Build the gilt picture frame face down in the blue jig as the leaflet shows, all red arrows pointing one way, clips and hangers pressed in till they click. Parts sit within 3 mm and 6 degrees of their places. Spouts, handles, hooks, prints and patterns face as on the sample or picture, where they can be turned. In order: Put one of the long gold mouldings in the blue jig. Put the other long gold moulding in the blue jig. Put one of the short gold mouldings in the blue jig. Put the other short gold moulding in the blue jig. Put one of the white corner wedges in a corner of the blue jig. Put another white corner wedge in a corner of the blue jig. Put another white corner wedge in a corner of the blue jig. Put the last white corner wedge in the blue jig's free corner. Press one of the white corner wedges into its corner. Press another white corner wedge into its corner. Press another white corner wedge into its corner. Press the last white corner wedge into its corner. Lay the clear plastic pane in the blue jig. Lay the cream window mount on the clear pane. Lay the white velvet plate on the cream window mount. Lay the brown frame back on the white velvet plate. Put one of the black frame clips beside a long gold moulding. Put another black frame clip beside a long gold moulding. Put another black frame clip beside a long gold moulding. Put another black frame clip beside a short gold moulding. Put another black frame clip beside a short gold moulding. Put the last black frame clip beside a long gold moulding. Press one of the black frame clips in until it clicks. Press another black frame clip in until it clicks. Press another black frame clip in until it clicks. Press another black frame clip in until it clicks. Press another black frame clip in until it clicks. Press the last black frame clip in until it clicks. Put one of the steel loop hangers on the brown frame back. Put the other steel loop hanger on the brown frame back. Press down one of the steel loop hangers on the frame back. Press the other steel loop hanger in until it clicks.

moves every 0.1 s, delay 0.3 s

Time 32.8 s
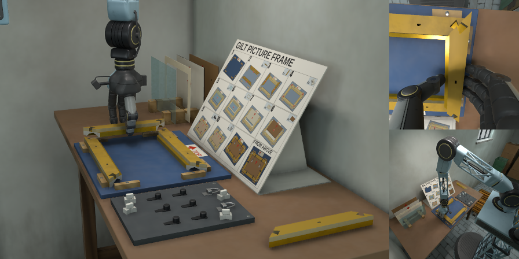C518 R442621629499600500462500593036t500469676i530528678m500528678r470528678e437436627

R499503502501501500500
R499507503503501500500
R501509501
R502509497
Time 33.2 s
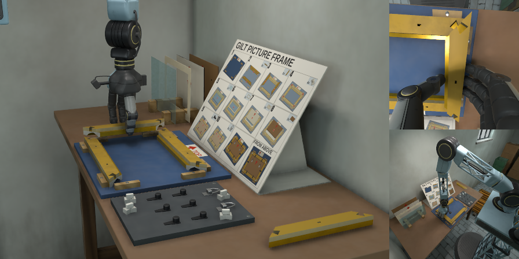C518 R442621629499600499462501593036t500469676i530528678m500528678r470528678e437436627

R501509496
R500509497
R501509499
R500509499
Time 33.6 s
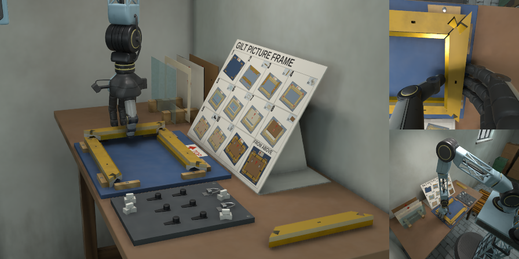C518 R442624629499600502463498593036t500469676i530528678m500528678r470528678e439439627

hold
R500502500
hold
hold
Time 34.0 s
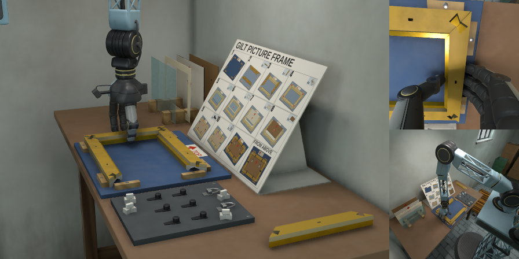C518 R442628629499600502463498593036t500469676i530528678m500528678r470528678e440443628

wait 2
R500500500t500511497i500494498m500494498r500494498
R500499500t500501500i500499500m500499500r500499500
Rt500499500i500501500m500501500r500501500
hold
Rt500500499i500501500m500501500r500501500
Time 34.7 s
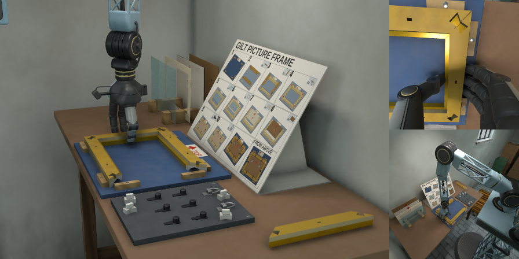C518 R442629629499600502463498593036t500469675i530529678m500529678r470529678e440443628

Rt500500499i500501500m500501500r500501500
R500498500t500496500i500505500m500505500r500505500
R500494500t500494500i500505500m500505500r500505500
R500485500
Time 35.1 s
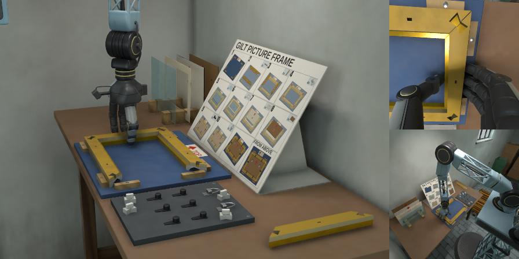C518 R442628629499600502463498593040t500467676i530530678m500530678r470530678e440443628

R502476497t500498501
R512473484
R525476469
R537485456t500501500
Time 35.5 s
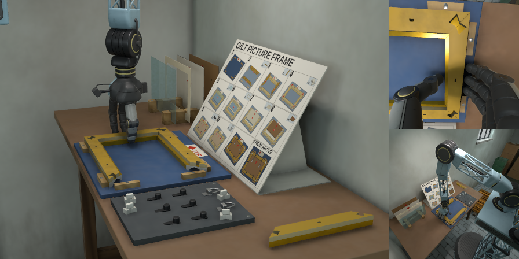C518 R442626629500600502463498593049t500462675i530535678m500535678r470535678e440441627

R542494450
R543500448
R543501448499500500500
R543500448
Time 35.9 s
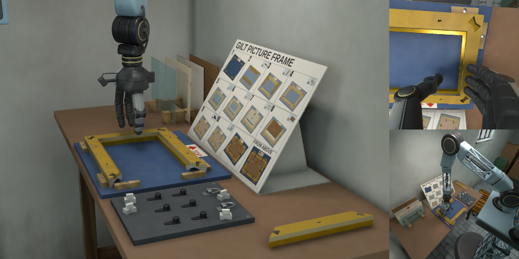C518 R451616618500600502463498593050t500462676i530535678m500535678r470535678e446431614

R543500449
R542500449
R541500450
R540499451
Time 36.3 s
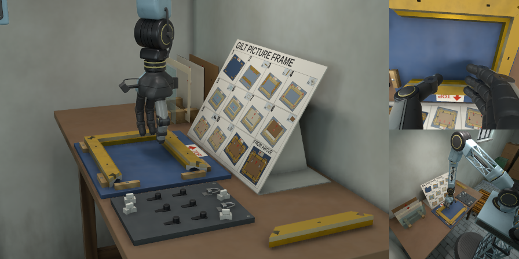C518 R469616598499600501463499593050t500462676i530535678m500535678r470535678e460432590

R541499452
R542500450e508508440
R542501449e505510441
R542500449e503513441
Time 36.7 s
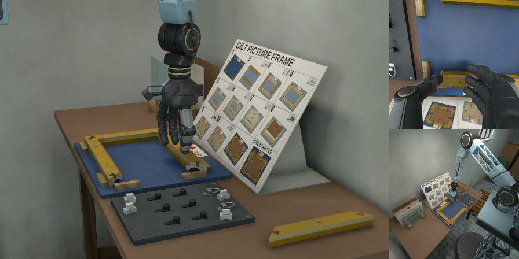C518 R486616578499600501463499593050t500462676i530535678m500535678r470535678e468433563

R543499449499500499500e501515441
R543500449e499517444
R543501449e498520449
R543500449e497522454
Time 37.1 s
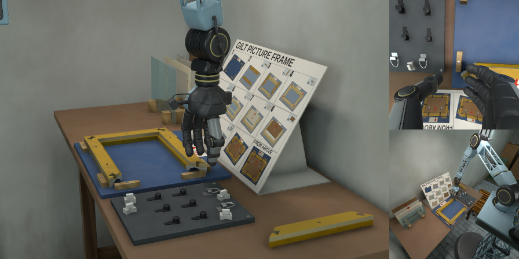C518 R504616557499600501463498593050t500462676i530535678m500535678r470535678e471438537

R543499449
R543500450
R543500450
R543501450
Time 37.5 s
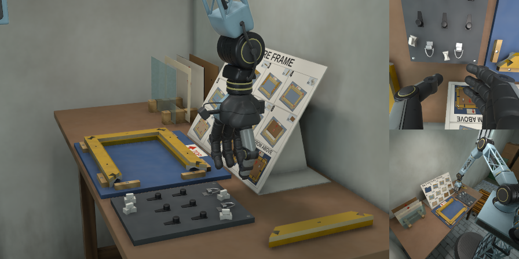C518 R522616537499600501463499593050t500462676i530535678m500535678r470535678e470445515

R543500450
R542501451
R540502452499500499500
R532506464
